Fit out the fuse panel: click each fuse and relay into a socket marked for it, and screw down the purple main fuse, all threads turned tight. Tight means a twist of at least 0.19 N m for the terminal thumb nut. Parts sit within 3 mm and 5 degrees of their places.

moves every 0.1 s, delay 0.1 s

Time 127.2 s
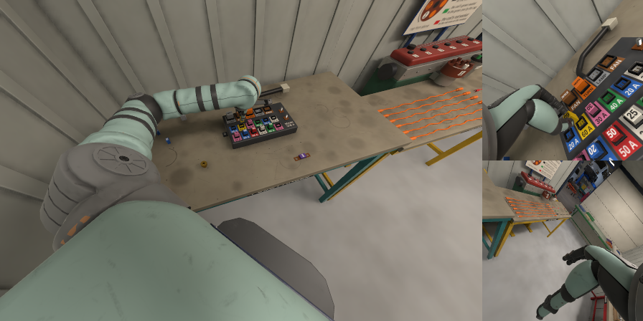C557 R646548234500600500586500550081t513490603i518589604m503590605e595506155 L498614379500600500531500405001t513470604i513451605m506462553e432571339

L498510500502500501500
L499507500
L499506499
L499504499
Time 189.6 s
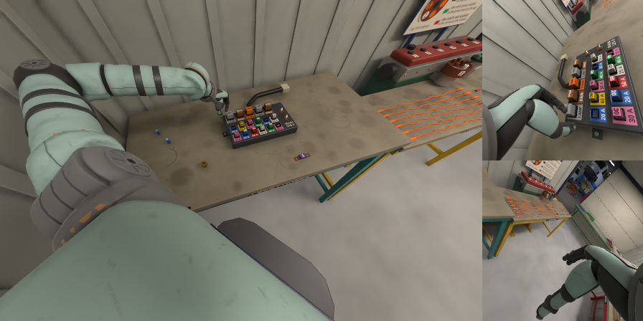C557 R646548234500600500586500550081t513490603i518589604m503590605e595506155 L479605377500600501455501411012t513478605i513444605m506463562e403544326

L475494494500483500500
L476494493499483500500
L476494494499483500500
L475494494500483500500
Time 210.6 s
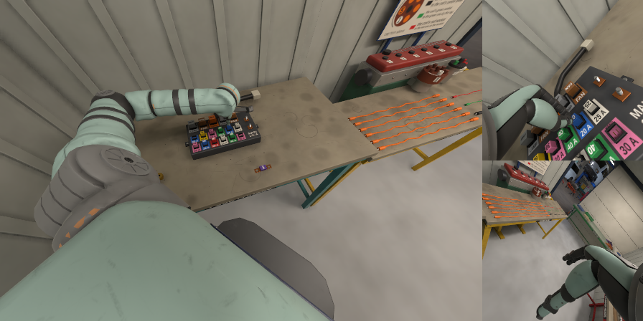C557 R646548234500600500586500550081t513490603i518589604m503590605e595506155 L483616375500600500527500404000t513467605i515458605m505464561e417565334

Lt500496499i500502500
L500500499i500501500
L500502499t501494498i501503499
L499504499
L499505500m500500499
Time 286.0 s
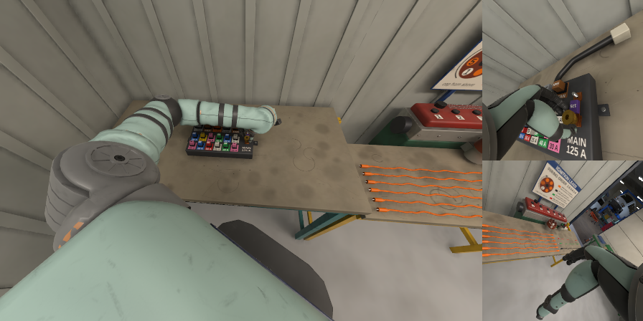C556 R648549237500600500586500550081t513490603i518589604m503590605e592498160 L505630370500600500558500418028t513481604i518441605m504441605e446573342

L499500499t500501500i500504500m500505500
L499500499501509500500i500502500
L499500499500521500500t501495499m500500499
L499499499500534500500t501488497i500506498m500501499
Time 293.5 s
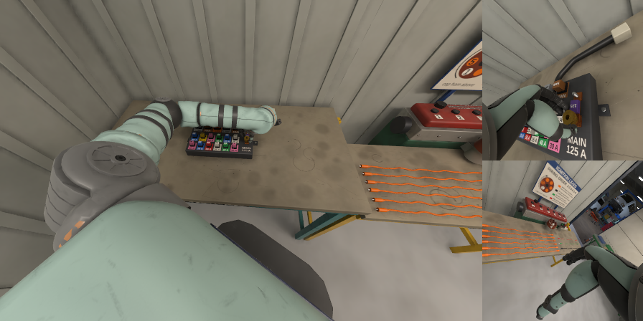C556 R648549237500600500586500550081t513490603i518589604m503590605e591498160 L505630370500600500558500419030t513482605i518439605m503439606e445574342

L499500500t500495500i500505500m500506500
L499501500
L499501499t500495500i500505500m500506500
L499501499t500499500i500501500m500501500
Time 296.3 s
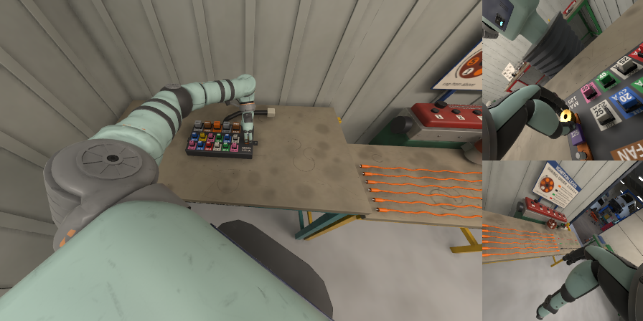C556 R648549237500600500586500550081t513490603i518589604m503590605e591498160 L505631370501600500494501600019t512476604i518444605m503445605e457566345

L499498499501550501500
L499498499501547501500t501488496i500508497
L499498499501539501500t501487496i500509497
L498498499500527500500t501491497i500506498m500503498
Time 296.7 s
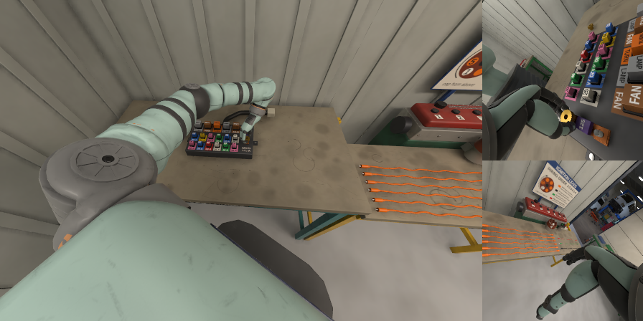C556 R648549237500600500586500550081t513490603i518589604m503590605e591498160 L505631370500600500564500577019t512477604i518445605m504446605e467566344

L498498499500513500500t501491498
Lm500503499
hold
hold
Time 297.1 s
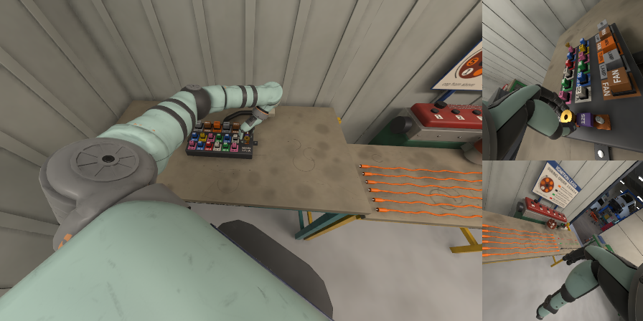C556 R648549237500600500586500550081t513490603i518589604m503590605e591498160 L505631370500600500582500558019t513477604i518445605m503446605e467567344

L499497499t500494498i499503499m500501499
L499496499500498500500t500499500i500501500m500500499
L498496499500487500500t500501500i500499500m500499500
L498497499500474500500t500501500i500499500m500499500
L499498499500462500500t500502500i500498500m500498500
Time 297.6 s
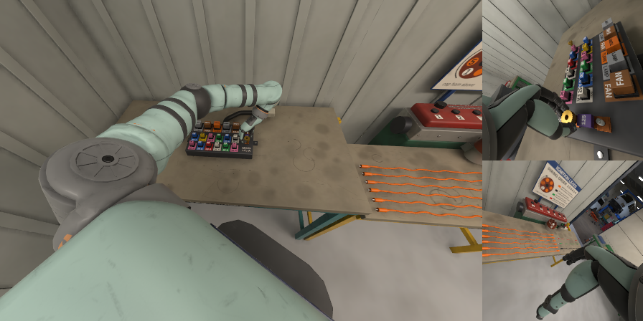C556 R648549237500600500586500550081t513490603i518589604m503590605e591498160 L505630370500600500576500565022t512479604i518444605m503445605e467566345

L499498500500454500500t500502500i500497500m500497500
L499499500500451500500t501502500m500497500
L498499499500450499500m500497500
L498499499500450499500t500501500i500499500m500497500
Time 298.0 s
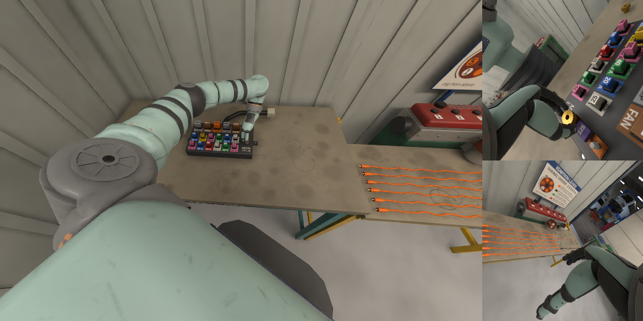C556 R648549237500600500586500550081t513490603i518589604m503590605e591498160 L505630370499600500520500598027t512481604i518441605m503442605e462566345

L498499500500450500500i500499500e459498499
L499498500500451500500
L500498499500451499500
L499498499501450499500i499499500
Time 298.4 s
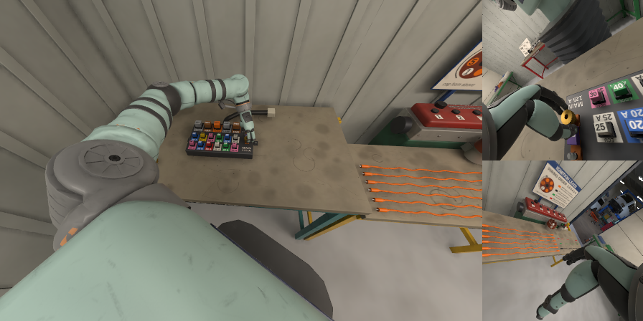C556 R648549237500600500586500550081t513490603i518589604m503590605e591498160 L505630370499600500446499584029t513482604i518440605m503440605e445565345

L499499499501450499500e459487490
L499499499500450499500
L499499499500451499500
L500499498501457499500
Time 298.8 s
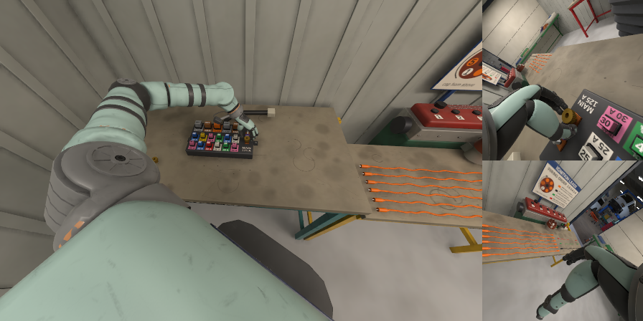C556 R648549237500600500586500550081t513490603i518589604m503590605e592498160 L505630370499600500402499522030t513482604i517439605m503439605e427560341

L500498498501463499500
L500498497500466499500e493496497
L500498497499464500500e491519493
L500498499500459500500
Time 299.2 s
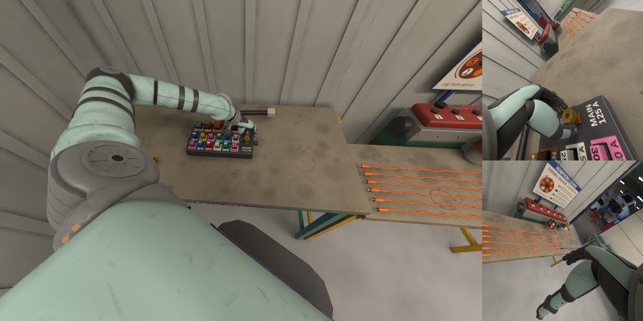C556 R648549237500600500586500550081t513490603i518589604m503590605e592498160 L505630370499600500407499462030t513482604i517439605m503439605e422553339

L499498501501455500500
L499498501501452500500
L500499500501449500500
L500499499501449500500
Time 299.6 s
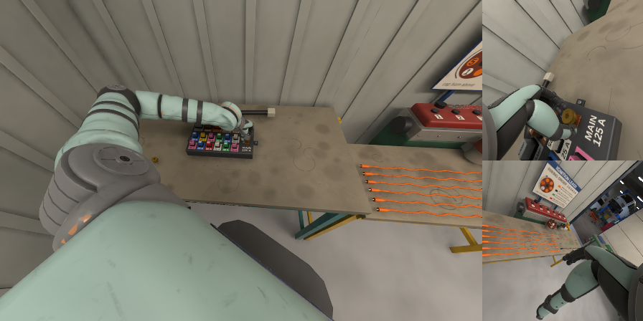C556 R648549237500600500586500550081t513490603i518589604m503590605e592498160 L505630370500600499451499413030t513482604i517439605m503439605e423564338

L500498500501450501500
L499498500500450502500
L499498499500456502500e538511506
L500499498501465502500
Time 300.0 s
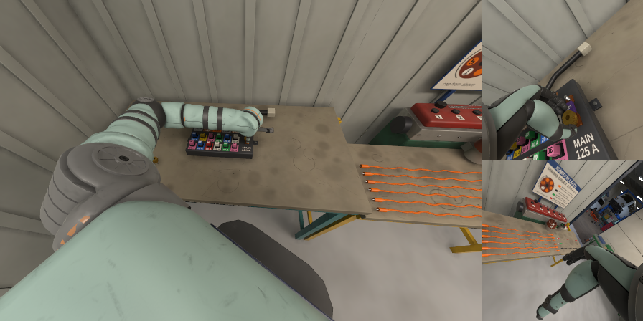C556 R648549237500600500586500550081t513490603i518589604m503590605e592498160 L505630370501600499526499404030t512482604i517439605m503439605e437574340

L499499499501478501500
L499499499500491501500
hold
hold
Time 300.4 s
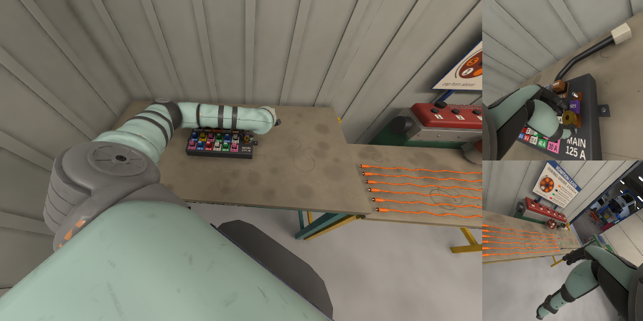C556 R648549237500600500586500550081t513490603i518589604m503590605e591498160 L505630370500600500558500419030t512482604i517439605m503439605e445575342

hold
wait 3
L499499500
hold
hold
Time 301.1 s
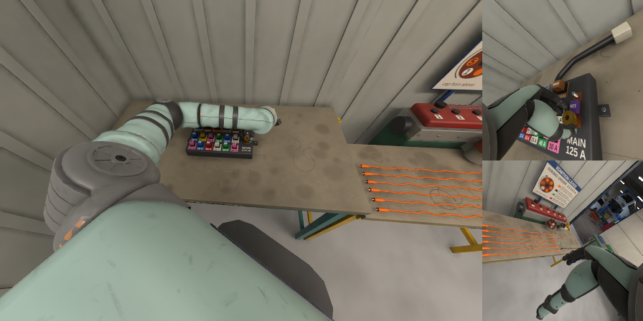C556 R648549237500600500586500550081t513490603i518589604m503590605e591498160 L505630370499600500558500419030t512482604i517439605m503439605e446575342

L499500499t500499500
L499501499500500499500t500495500i500504500m500504500
hold
L499500499500502500500t500495500m500504500
L499500499500513500500t500501500i500504500m500504500
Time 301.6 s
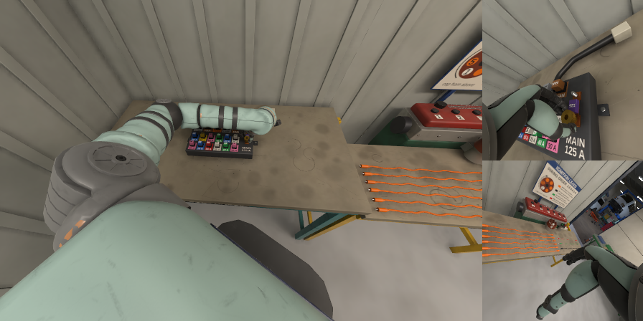C556 R648549237500600500586500550081t513490603i518589604m503590605e591498160 L505631370500600500558500419025t513479605i517442605m503442605e445575341

L499499500500526500500t500501500m500504501
L498499500500537500500t500496499i500501500m500499500
L499499499500546499500t501488497i500504499m500500499
L499498499500550499500t501483495i500508497m500503498
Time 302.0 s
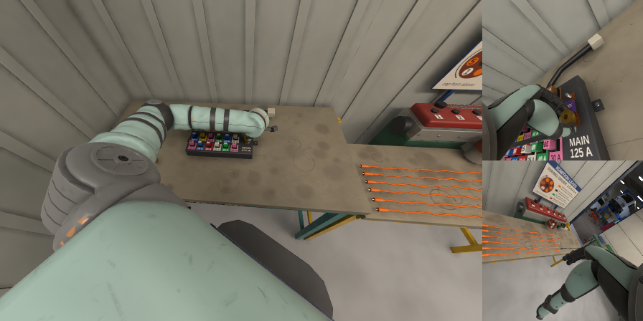C556 R648549237500600500586500550081t513490603i518589604m503590605e591498160 L505631370500600500525500403022t513479605i517444605m503445606e437575340

L499498500500550500500i500510497e466476495
L499498500500550500500t500485496i500511497m500505499
L499498500499550499500
L499498500499547499500
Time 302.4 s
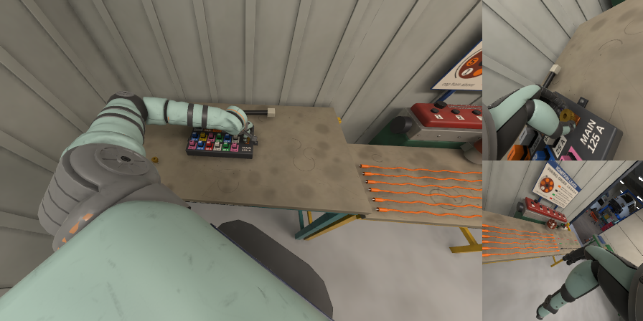C556 R648549237500600500586500550081t513490603i518589604m503590605e592498160 L505631370499600500451500413019t514476604i518444605m503445605e423566338

L499498500499543499500e499471505
L499498500499540500500
L499498501500538500500
L499498501500537499500
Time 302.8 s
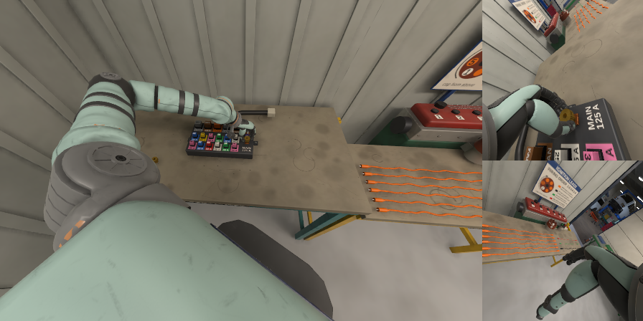C556 R648549237500600500586500550081t513490603i518589604m503590605e592498160 L505631370499600500407499463018t513476604i518444605m503445605e422555339

L499498500499541499500
L499498500499548500500
L500498500499551499500
L500497499499550499500
